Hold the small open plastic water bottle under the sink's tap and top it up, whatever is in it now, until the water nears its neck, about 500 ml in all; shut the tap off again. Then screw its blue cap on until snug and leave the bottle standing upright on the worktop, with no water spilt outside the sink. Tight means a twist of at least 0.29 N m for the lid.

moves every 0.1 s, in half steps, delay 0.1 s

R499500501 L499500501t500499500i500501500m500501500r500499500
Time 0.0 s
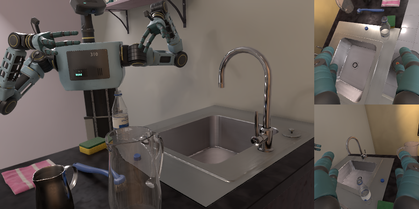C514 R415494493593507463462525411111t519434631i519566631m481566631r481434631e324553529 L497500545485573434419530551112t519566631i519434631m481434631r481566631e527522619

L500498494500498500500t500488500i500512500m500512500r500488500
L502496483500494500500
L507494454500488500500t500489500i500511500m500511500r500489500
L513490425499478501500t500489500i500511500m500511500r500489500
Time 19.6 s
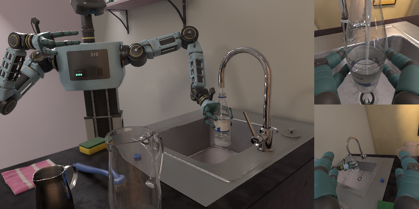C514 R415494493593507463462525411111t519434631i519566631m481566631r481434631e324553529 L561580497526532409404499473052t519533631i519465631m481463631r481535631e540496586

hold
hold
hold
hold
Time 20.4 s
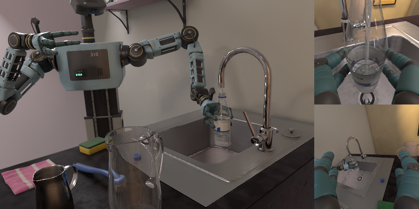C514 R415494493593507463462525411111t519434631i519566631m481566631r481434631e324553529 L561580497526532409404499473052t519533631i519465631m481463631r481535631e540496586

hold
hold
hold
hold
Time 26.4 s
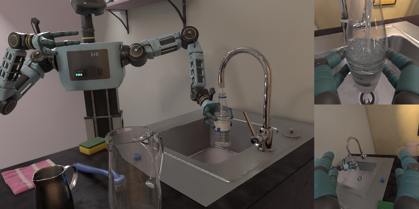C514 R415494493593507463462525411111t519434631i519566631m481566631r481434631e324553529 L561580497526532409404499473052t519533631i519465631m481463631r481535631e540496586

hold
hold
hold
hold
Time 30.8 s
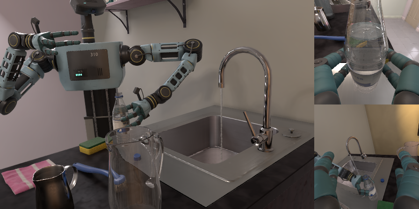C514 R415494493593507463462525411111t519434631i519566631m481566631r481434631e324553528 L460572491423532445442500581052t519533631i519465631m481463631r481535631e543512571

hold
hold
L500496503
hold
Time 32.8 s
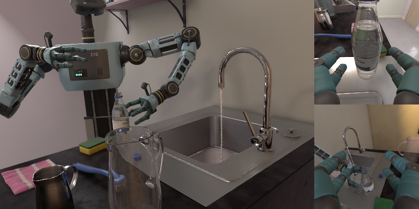C514 R423509495592512463462518409074t519453632i519544632m481544632r481456632e324559534 L469568497423533445441500581078t519547631i519453631m481453631r481547631e541498573

R500506503499500501500 L509496503500496500500t500495500i500505500m500505500r500495500e504512525
R510522504497500503500 L539488496506484497500e495484534
R520540508496500507500 L580478487511466494500t500495500m500505500
R526554510495500509500 L605474470517450491500t500495500i500505500m500505500r500495500
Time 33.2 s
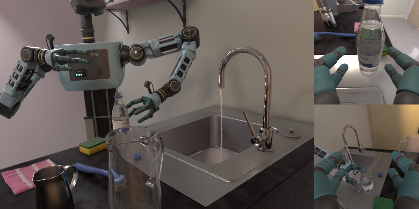C514 R425512495592513463461516409085t519449631i519551631m481551631r481449631e324560535 L473567497426534441437499578071t519543631i519456631m481456631r481544631e541497578

R530560512495500509500 L610476453520438491500t500495500i500505500m500505500r500495500
R529558510495500509500 L601480444520438491500t500495500i500505500m500505500r500495500
R527554509495500509500 L593484445520440491500t500495500i500505500m500505500r500495500
R526554508495500509500 L590486448520442491500t500495500i500505500m500505500r500495500e510576562
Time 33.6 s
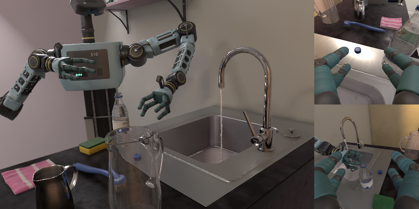C514 R429520496591516463461512409086t519449631i519551631m481551631r481449631e326563538 L489564490447543427418496557062t519538631i519461631m481461631r481539631e539490585

R527556509495500509500 L592482449520440491500t500495500i500505500m500505500r500495500e511600549
R529558510495500509500 L596476447522436491500t500495500i500505500m500505500r500495500
R529560510495498509500e516522521 L604468447521432489500t500495500i500505500m500505500r500495500
R530564509495498509500e518522522 L612462448522430488500t500495500i500505500m500505500r500495500
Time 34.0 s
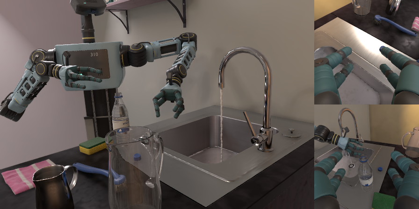C514 R435531498590519462460507409086t519449631i519551631m481551631r481449631e327565540 L507561480479555420403495523049t519532631i519467631m481466631r481534631e540503593

R530566506495498509500 L613458452522428488500t500495500i500505500m500505500r500495500
R531566505495500509500 L613452458522428488500t500495500i500505500m500505500r500495500
R530564503496500507500 L615448465521428487500t500495500i500505500m500505500r500495500
R530564500 L615446471521428487500t500495500i500505500m500505500r500495500
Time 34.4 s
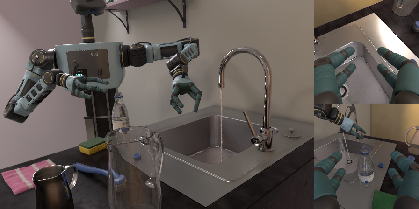C514 R440542498590523462461502408086t519449631i519551631m481551631r481449631e330569544 L527556472513566426401501484038t519526631i519472631m481472631r481528631e542508587

R528560499497500503500 L615444474522428488500t500495500i500506500m500505500r500494500
R525558496 L614444475522428488500t500495500i500506500m500505500r500494500
R521550495 L617446475522428488500t500495500i500506500m500505500r500494500
R517542494 L611464472521434489500t500495500i500506500m500505500r500494500
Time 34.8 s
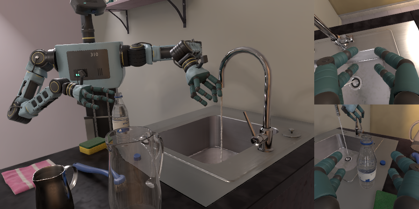C514 R444551498589524462460500408086t519449631i519551631m481551631r481449631e332571547 L545548469540572443413510452027t519521631i519477631m481476631r481523631e543512574

R513534495 L601502468517448491500t500495500i500506500m500505500r500494500
R510526498 L580534468512464493500t500495500i500506500m500505500r500494500
R506520500 L554546474t500495500i500506500m500505500r500494500
R504512501 L531540485t500495500i500506500m500505500r500494500
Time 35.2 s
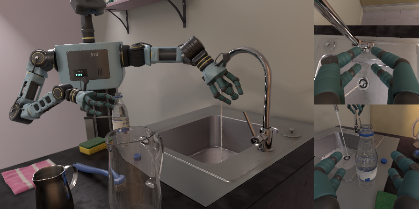C514 R447558496589524462460500408086t519449631i519551631m481551631r481449631e334573548 L564548463558575467433520428013t519514631i519485631m481483631r481515631e541515558

L512524493t500495500i500506500m500505500r500494500
R499500501 Lt500495500i500506500m500505500r500494500
Lt500495500i500506500m500505500r500494500
Lt500495500i500506500m500505500r500494500
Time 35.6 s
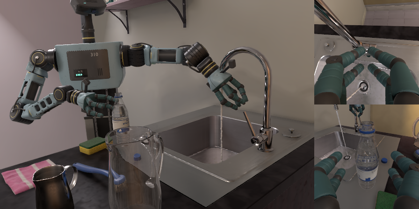C514 R448559496589524462461500408086t519449631i519551631m481551631r481449631e334573548 L567552461559574469435522427002t519509631i519490631m481487631r481510631e540517555

Lm500505500
Lm500505500
Lt500496498i500506497m500504498r500495498
R497498503 Li500507497m500504498
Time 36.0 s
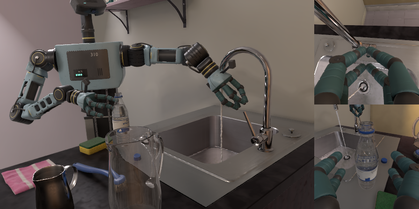C514 R448559496589524462460500408086t519449631i519551631m481551631r481449631e334573548 L567552461560574469435522427000t519506632i519493632m481492632r481506632e540517555

R496498504 Li500506497m500504498
L497496503t500495498i500507497m500505498r500494497
Li500508497m500506498
hold
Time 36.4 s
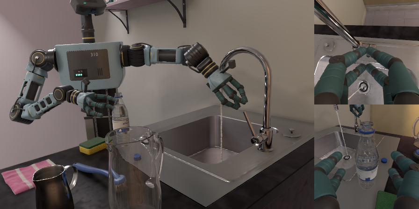C514 R448559496589524462460500408086t519449631i519551631m481551631r481449631e334573548 L567552461560574469435522427000t519506631i519494632m481492631r481505631e540517555

L497498503t500496498i500507497
Lm500505498
Li500506497
hold
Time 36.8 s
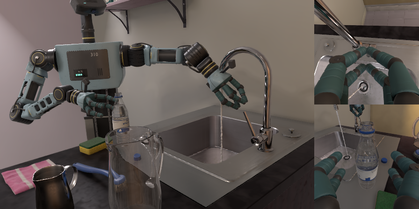C514 R448559496589524462460500408086t519449631i519551631m481551631r481449631e334573548 L566552461560574469435522427000t519506631i519494632m481492631r481505631e540517555

L500506500t500496498
L504516498500498500500t500497498e498498493
L510532495
L515544492r500495497
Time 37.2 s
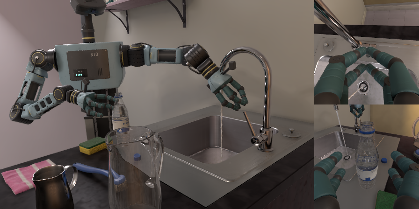C514 R448559496589524462460500408086t519449631i519551631m481551631r481449631e334573548 L567553461560574469435522427000t519506631i519494632m481492631r481505631e540517554

L517546491i500505497
L512540493m500504498
L512520490t500497499r500495498
L514500485
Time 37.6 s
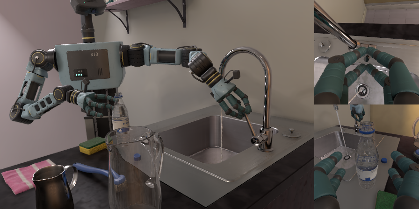C514 R448559496589524462460500408086t519449631i519551631m481551631r481449631e334573549 L570561459560574470436522426000t519506631i519494631m481492631r481505631e539518553

L523484472m500504498r500496498
L534476455
L539476452
L538482453t500498499i500504498
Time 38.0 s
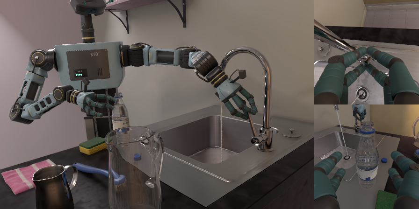C514 R447558497589524462460500408086t519449631i519551631m481551631r481449631e334573549 L574560454559575470436522427000t519506631i519494631m481492631r481505631e537519548

L531490466t500497499i500505498r500494498
L523494478
L514494488499500499500
hold
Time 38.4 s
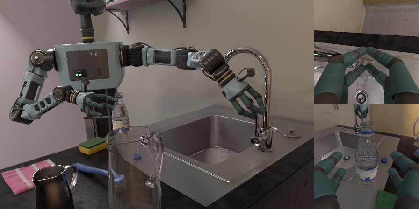C514 R447559496589524462460500408086t519449631i519551631m481551631r481449631e334573548 L577558449559575470436522427000t519506631i519493631m481492631r481505631e533519541

Li500505498
L512496493t500498498
Li500504498
hold
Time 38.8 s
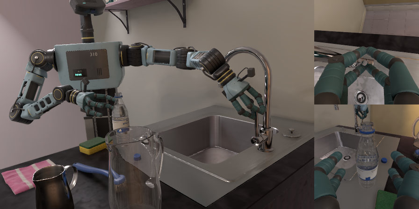C514 R447558497589523462461500408086t519449631i519551631m481551631r481449631e334573548 L577558449559575471436522427000t519506631i519493631m481492631r481505631e533519540

R503504500t500505500i500496500m500496500r500504500 L510496495t500499499i500503498m500504498r500495498
R508514497 L506496503t500505501i500496500m500498500r500502500
R517528494 L500494508t500513501i500487500m500491500r500511500
R528548488501500501500t500502500 L495490514t500516501i500483501m500488501r500515501
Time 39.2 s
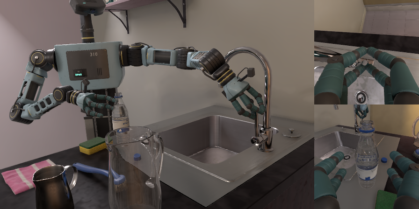C514 R448560496589524462460500408079t519453631i519548631m481548631r481452631e334573548 L577558449559575470436522427000t519509631i519492631m481491631r481506631e533519541

R536560488t500508500i500489500m500489500r500511500 L482480519497498500500t500511500i500488500
R542562484t500502500i500498500m500498500r500502500 L465464520499496501500t500516500i500482500m500483500r500521500
R541552486t500499500 L441456519499488507500t500514500i500485500m500484500r500517500
R536536488 L408472513496474516500t500511500i500488500
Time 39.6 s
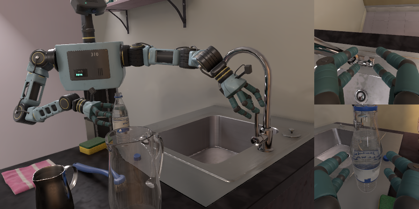C514 R455569493589524462461500408069t519458631i519543632m481543632r481457632e338574548 L575555451559575470437521426036t519527631i519474631m481476632r481524632e535518544

R527522489t500505500i500496500m500496500r500504500 L381494509495460523500i500494500r500506500
R517512494t500505500i500496500m500496500r500504500 L364512504495450528500t500501500i500498500
Rt500505500 L356518505495446531500
Rt500505500i500496500m500496500r500504500 L350518505494444533500
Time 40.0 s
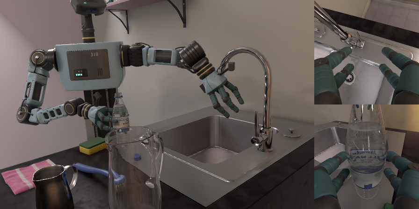C514 R459573492589524462461500408067t519459631i519542632m481542632r481458632e343575547 L559554453556580478449512415052t519534631i519466631m481467631r481533631e533518541

Rt500505500i500496500m500496500r500504500 L349520506494444533500t500499500
Rt500505500i500496500m500496500r500504500 L349520506494444533500i500501500
Rt500501500i500496500m500496500r500504500 L350522508494444533500
Rt500499500i500500499m500500499r500505500 L350522508494444536500e456514453
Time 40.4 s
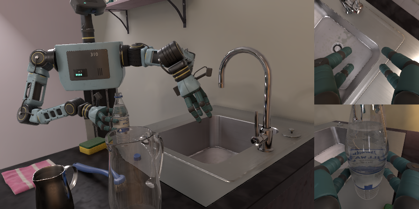C514 R459573492589524462460500408059t519464631i519539632m481539632r481462632e343575547 L532558454543590492480501402051t519534631i519466631m481467631r481533631e527521533

Rt500503499i500496499m500496499r500504499 L350522508494444536500e458514460
Rt500512499i500484498m500484498r500516498 L350520508494446536500e459510462
Rt500519496i500472494m500472494r500527493 L350520508494446533500e462504467
Rt500521495i500469492m500468492r500531491 L350522508494444533500e465500470
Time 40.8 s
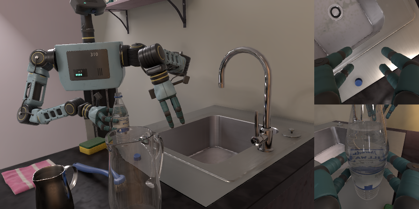C514 R459573491589525462460500408055t519465631i519537631m481537631r481464631e343575547 L508562454527596499511496401050t519533631i519467631m481467631r481533631e521523526

Rr500530492 L350524508494444533500
Rt500519496 L353530508495446534500
Rt500518496i500470492 L367542507495452531500
L400562507497464524500
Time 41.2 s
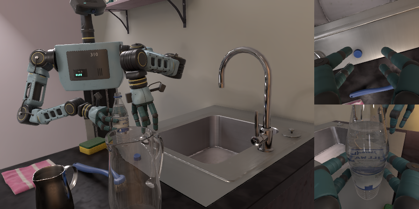C514 R459573491589525462460500408053t519467630i519536631m481537631r481465631e343575547 L484567455509600501541497409050t519533631i519467631m481467631r481533631e515524522

L435574508496476516500
L466568507
L485548505
L494526503
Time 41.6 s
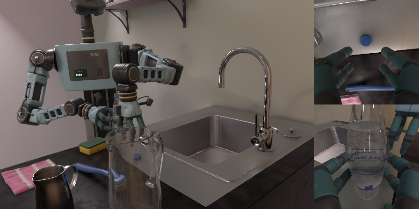C514 R459573491589525462460500408053t519467630i519536631m481536631r481465631e343575547 L474578456501600500553500415050t519533631i519467631m481467631r481533631e512530521

hold
hold
hold
hold
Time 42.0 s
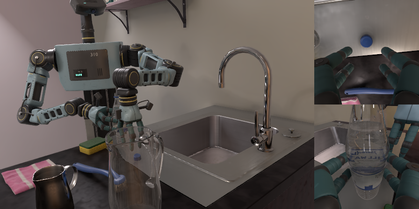C514 R459573491589525462460500408053t519467630i519536631m481536631r481465631e343575547 L473580456500600500553500415050t519533631i519467631m481467631r481533631e512532522

L499506501t500498500i500503500m500503500r500497500
L497516503t500491498i500514497m500514497r500486497
L499534504t500496499i500507499m500507499r500493499
L499548504t500488497i500518495m500518495r500482495
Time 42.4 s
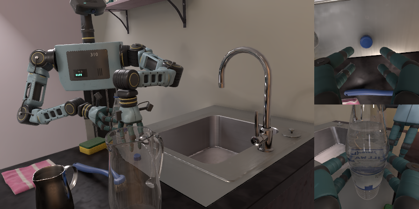C514 R459573491589525462460500408053t519467630i519536631m481536631r481465631e343575547 L473582456500600500553500415040t519529630i519473630m481473630r481527631e512532522

L499554504t500502501i500495501m500495501r500505501
L499550504
L499540504
L497530503t500496501i500503501m500503501r500497501
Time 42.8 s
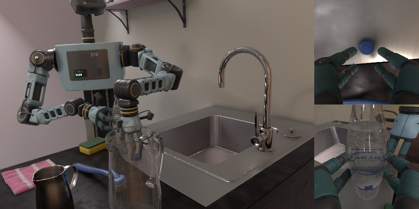C514 R459573491589525462460500408053t519467630i519536631m481536631r481465631e343575547 L474590456500600500553500415039t519528631i519473630m481473630r481527631e512535522

L499516501t500495500i500504500m500504500r500495500
Lt500495500r500495500
Lt500495500i500504500m500505500r500495500
Lt500495500i500504500r500495500
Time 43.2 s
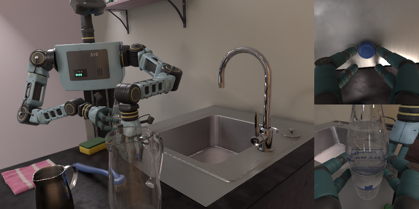C514 R459573491589525462460500408053t519467630i519536631m481536631r481465631e343575547 L474593456500600500553500415032t519524631i519476631m481475631r481525631e511536523

L497502503501500501500t500495500i500504500
Lt500499500i500499500m500505500r500495500
Lm500505500r500495500
Lm500505500r500495500
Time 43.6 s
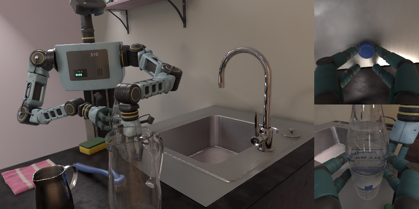C514 R459573491589525462460500408053t519467630i519536631m481536631r481465631e343575547 L474593456500600500553500415030t519522631i519477631m481480631r481519631e511536523

Lm500505500r500495500
Lm500505500r500495500
Lm500505500r500495500
Lm500505500r500495500
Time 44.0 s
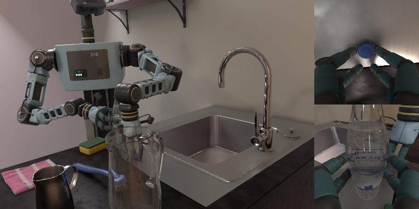C514 R459573491589525462460500408053t519467630i519536631m481536631r481465631e343575547 L474593456500600500553500415031t519523631i519476631m481486631r481514631e511536523

Lm500505500r500495500
Lm500505500r500495500
Lm500505500r500495500
Lm500505500r500495500
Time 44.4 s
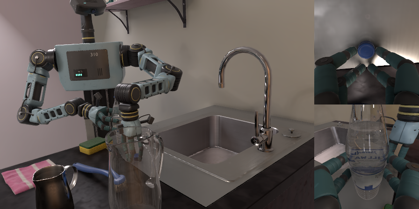C514 R459573491589525462460500408053t519467630i519536631m481536631r481465631e343575547 L474593456500600500553500415031t519523631i519476631m481491631r481510631e511536523

Lt500496499i500505499m500504498r500495498
Lt500487496i500518495m500515492r500484492
Lt500480492i500529488m500525484r500474484
L499500504t500478491i500532485m500528481r500472481
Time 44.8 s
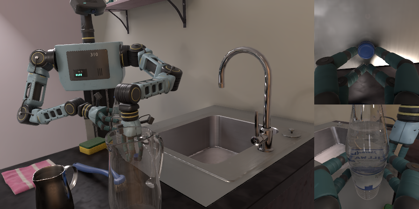C514 R459573491589525462460500408053t519467630i519536631m481536631r481465631e343575547 L473593456500600500553500415026t519520631i519478631m481495630r481506630e511536523

L500490503
L500474503500498500500t500480492
L499444501500494500500r500473482
L499416501500488500500
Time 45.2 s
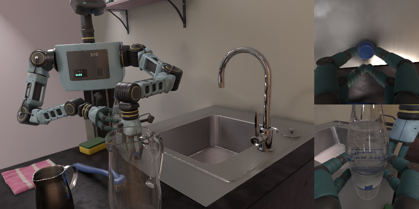C514 R459573491589525462460500408053t519467630i519536631m481536631r481465631e343575547 L474591456500600500553501415025t519519630i519478631m481495630r481505630e512536523

L499388501500476500500
L497368503500464500500
L497358503500456500500
L497352503500452500500e497428480
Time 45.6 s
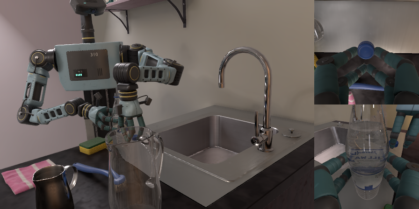C514 R459573491589525462461500408053t519467630i519536631m481536631r481465631e343575547 L474573456499600500565500424025t519519630i519478631m481495630r481505630e513531522

L497352503501452499500e495412482
L499350504501452499500e497396486
L496352510500450500500e496388493
L491354519500448500500e493388499
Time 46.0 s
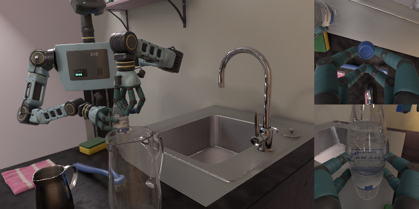C514 R459573491589525462460500408053t519467630i519536631m481536631r481465631e343575547 L474549456500600500583500444025t519519630i519478631m481495630r481505630e513518519

L480364542500444500500e499398510
L470380567500442500500e508404524
L455408595500444500500e520412538
L448432613501446501500e526422546
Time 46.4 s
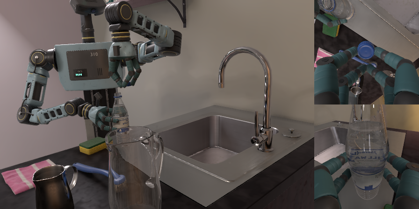C514 R459573491589524462461500408053t519467630i519536631m481536631r481465631e343575547 L470528463500600499596500473025t519519630i519478631m481495630r481505630e513500520

L446456616501452501500e524432547
L451470608503460500500e518440545
L460482583504470501500e511452535
L472490559504480501500e505466524
